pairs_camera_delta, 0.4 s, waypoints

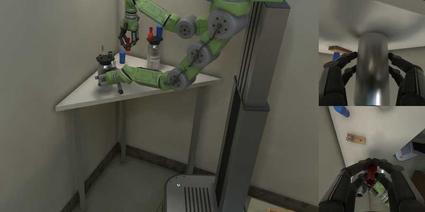R -161 -315 2035, -11 84 53, 91 30 -28, 0, tips 19 -6 146, 18 7 146, -18 5 146, -18 -8 147. L -277 -142 2045, -52 3 86, -82 29 -50, 67, tips 18 43 146, 18 -40 147, -18 -40 147, -18 43 147. Base. Camera 1942, 6 -82 -57

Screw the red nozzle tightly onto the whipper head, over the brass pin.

R: position x=-34 y=-13 z=-36 rotation rx=+8.2 ry=-42.4 rz=-23.0 thumb thumb_x=-1 thumb_y=+3 thumb_z=-2 index index_x=+0 index_y=-7 index_z=-3 middle middle_x=+0 middle_y=-7 middle_z=-3 ring ring_x=+0 ring_y=+8 ring_z=-3 | L: position x=+0 y=+0 z=+0 rotation rx=+0.2 ry=-0.1 rz=+0.1 grip=-15 thumb thumb_x=+0 thumb_y=-18 thumb_z=-3 index index_x=+1 index_y=+30 index_z=-6 middle middle_x=+1 middle_y=+30 middle_z=-7 ring ring_x=+1 ring_y=-33 ring_z=-7 | base forward=+0 left=+0 turn_left=+0.0
